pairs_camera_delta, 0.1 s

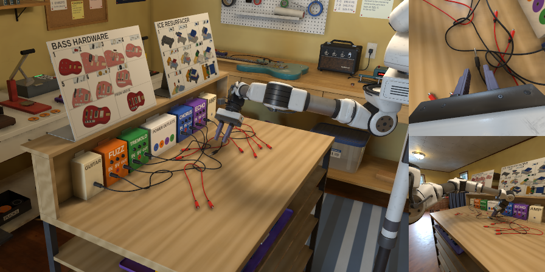R 68 10 1745, -38 91 -15, -82 -26 52, 30. Base. Camera 1600, 3 -92 -39

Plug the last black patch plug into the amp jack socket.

position x=-4 y=+4 z=-4 | base forward=+0 left=+0 turn_left=+0.0
